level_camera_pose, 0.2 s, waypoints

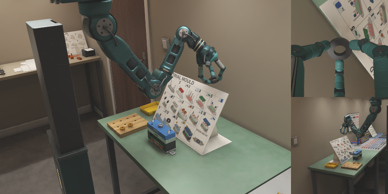R 281 427 1167, 34 93 14, -77 19 61, 40, tips 0 -28 152, 25 15 152, -24 14 152. Base. Camera 746, -3 39 92, 100 7 0
R570607542534593514423519561040t500500500i500500500m500500500 B500500500

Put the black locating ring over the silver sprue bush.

R570607542534593514423519561026t500514494i482487491m517491493 B381500501
